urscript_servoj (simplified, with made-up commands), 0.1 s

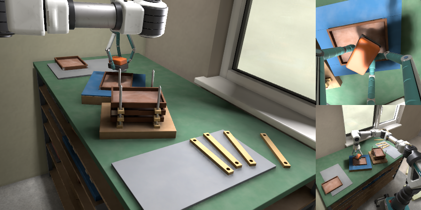R joints 89 71 -79 86 -95 98 -127, 526 -448 916, -3 -5 -100, 79 -61 0, 36, tips 0 -42 199, 6 15 194, -5 15 194. Torso joints 299. Base. Camera -606 -572 1290, 90 -4 -44, -1 -100 8
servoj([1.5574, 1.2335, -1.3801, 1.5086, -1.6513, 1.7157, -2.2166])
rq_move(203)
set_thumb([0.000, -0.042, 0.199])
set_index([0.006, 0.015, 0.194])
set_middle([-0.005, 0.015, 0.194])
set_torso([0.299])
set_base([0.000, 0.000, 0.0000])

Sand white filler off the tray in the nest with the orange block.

servoj([1.5628, 1.1584, -1.3909, 1.6171, -1.6442, 1.7309, -2.1640])
rq_move(224)
set_thumb([0.000, -0.009, 0.191])
set_index([-0.006, -0.007, 0.186])
set_middle([0.007, -0.008, 0.185])
set_base([0.000, 0.000, 0.0004])
